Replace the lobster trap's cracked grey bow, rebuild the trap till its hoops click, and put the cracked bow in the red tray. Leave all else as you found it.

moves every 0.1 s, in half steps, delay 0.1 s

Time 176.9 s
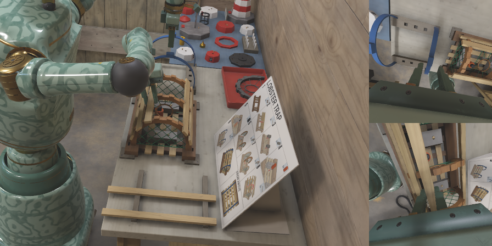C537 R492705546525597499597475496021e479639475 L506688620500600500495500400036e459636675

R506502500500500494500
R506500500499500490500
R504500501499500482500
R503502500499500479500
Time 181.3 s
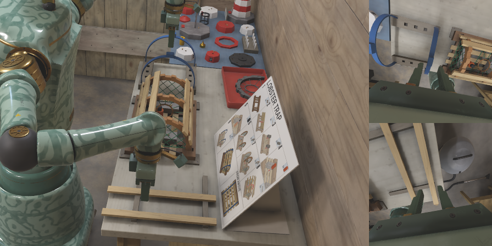C537 R493713451500600500495500400036e427654421 L506688620500600500495500400036e459636675

R499498501500500500500
hold
R500512500500500500496
R500536500
R499562501
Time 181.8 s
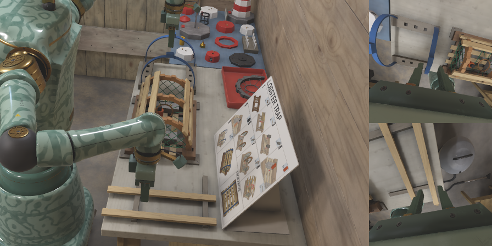C537 R493714451500600500495500400033e427654421 L506688620500600500495500400036e459636675

R499578501e511512503
R499578501
R500564500
R500546500
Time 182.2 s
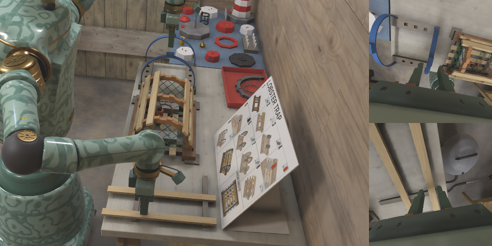C537 R493729451500600500495500400032e429657422 L506688620500600500495500400036e459636675

R500530500
R500516500
R499506499
hold
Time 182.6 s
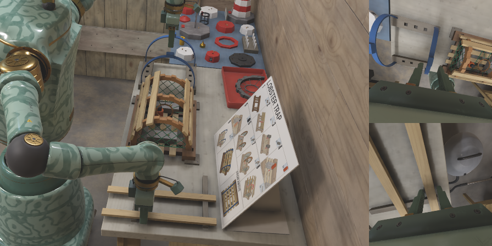C537 R493736451500600500495500400032e431659422 L506688620500600500495500400036e459636675

hold
R499498501500500500468
hold
hold
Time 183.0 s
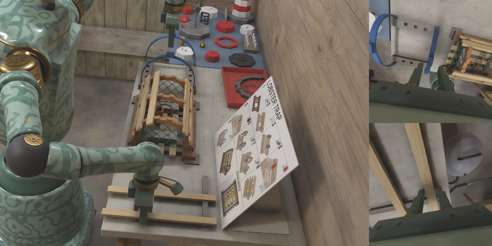C537 R493737451500600500495500400027e430659422 L506688620500600500495500400036e459636675

R500500500
R500488500
R500466500
R500438500
